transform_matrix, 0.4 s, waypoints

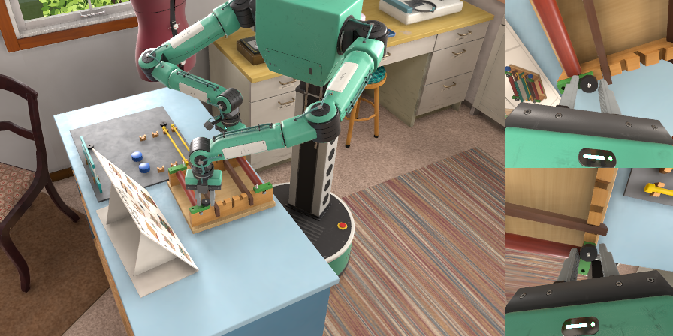R 411 -98 109, 0 0 -100, -17 -99 0, 33. L 687 -8 109, -1 0 -100, -50 86 0, 33. Base. Camera 1602 760 1267, -64 -41 -65, -54 84 0
right matrix: 0.986 -0.166 0.000 0.411 -0.166 -0.986 0.003 -0.098 0.000 -0.003 -1.000 0.109; gripper: 0.033
left matrix: -0.863 -0.505 -0.009 0.687 -0.505 0.863 0.000 -0.008 0.007 0.004 -1.000 0.109; gripper: 0.033
base: 0.000 0.000 0.000

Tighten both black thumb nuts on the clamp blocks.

right matrix: 0.749 0.663 -0.003 0.411 0.663 -0.749 0.005 -0.097 0.001 -0.005 -1.000 0.109
left matrix: -0.149 -0.989 -0.004 0.686 -0.989 0.149 0.002 -0.007 -0.002 0.004 -1.000 0.109
base: -0.001 0.000 0.000
